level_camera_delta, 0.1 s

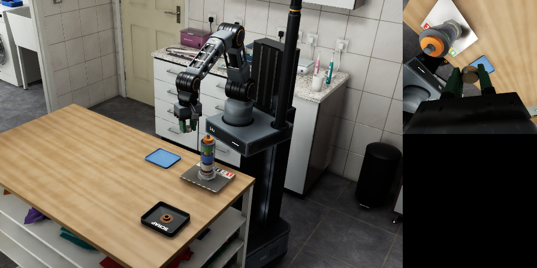R -32 768 1416, 0 100 0, -89 1 -46, 32. Base. Camera 1001, 1 49 87, 100 -3 0

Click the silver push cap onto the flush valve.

R547485488500511500468 B500500500
